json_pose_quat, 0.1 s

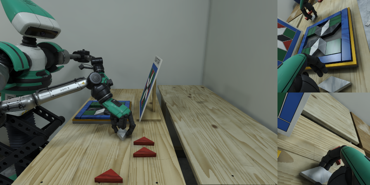R 583 -299 821, -1 0 -100, 96 -27 -1, 33, tips 15 24 124, 24 72 125, 7 72 125, -9 40 60, -21 39 54. L 418 105 844, 0 1 -100, -50 87 1, 43, tips 15 -18 124, 24 -76 125, 6 -76 126, -10 -40 66, -22 -39 60. Base. Camera 652 -926 1155, -1 96 -27, 100 1 0
{"right": {"position": [0.583, -0.299, 0.821], "rotation": [0.002, -0.798, -0.602, 0.002], "gripper": 0.033, "thumb": [0.015, 0.024, 0.124], "index": [0.024, 0.072, 0.125], "middle": [0.007, 0.072, 0.125], "ring": [-0.009, 0.040, 0.060], "little": [-0.021, 0.039, 0.054]}, "left": {"position": [0.418, 0.105, 0.844], "rotation": [0.000, -0.258, 0.966, 0.003], "gripper": 0.043, "thumb": [0.015, -0.018, 0.124], "index": [0.024, -0.076, 0.125], "middle": [0.006, -0.076, 0.126], "ring": [-0.010, -0.040, 0.066], "little": [-0.022, -0.039, 0.060]}, "base": [0.000, 0.000, 0.000]}

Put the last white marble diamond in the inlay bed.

{"right": {"position": [0.583, -0.295, 0.834], "rotation": [-0.003, -0.792, -0.611, 0.002], "gripper": 0.018, "thumb": [0.016, 0.037, 0.121], "index": [0.023, 0.066, 0.124], "middle": [0.006, 0.065, 0.123], "ring": [-0.009, 0.040, 0.059], "little": [-0.020, 0.039, 0.053]}, "left": {"little": [-0.021, -0.039, 0.059]}}
